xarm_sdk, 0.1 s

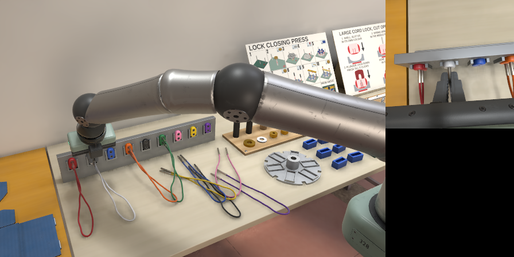R 559 -576 83, 0 -49 -87, -100 0 0, 5. Camera 663 232 606, -40 -77 -49, -89 46 0
arm.set_servo_cartesian([558.6, -576.2, 82.8, 179.9, -29.3, -90.1])
arm.set_gripper_position(35)

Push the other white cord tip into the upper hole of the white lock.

arm.set_servo_cartesian([558.8, -585.1, 82.7, 180.1, -30.0, -90.0])
arm.set_gripper_position(1)
